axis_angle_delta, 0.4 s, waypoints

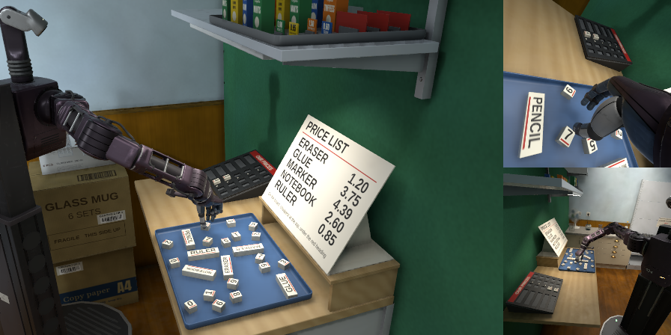R 171 -578 69, 1 -1 -100, 98 18 0, 30, tips 13 18 104, 20 60 105, 5 61 105, -8 34 55, -18 33 50. Base. Camera -780 -1254 758, 80 44 -40, 49 -87 1

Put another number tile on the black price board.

position: -2.1 -1.5 -2.1; rotation: 0.15 0.13 -0.98 2.5; gripper: 3.0; thumb: 0.0 0.0 0.0; index: 0.0 0.0 0.0; middle: 0.0 0.0 0.0; little: 0.0 0.0 0.0
base: 0.0 0.0 0.0
